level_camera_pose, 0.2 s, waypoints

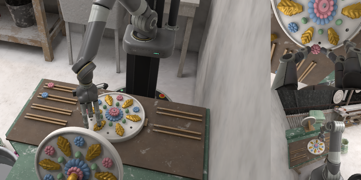R -182 1099 955, 1 100 1, 30 0 -95, 29, tips 0 -27 175, 30 97 176, 0 25 177, -30 96 176. Camera 1959, 3 70 71, 100 -4 0
R454775489501600501530500405029t500500500i500500500m500500500r500500500

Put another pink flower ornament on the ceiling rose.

R457777486500600500531500405014t500507498m500489497
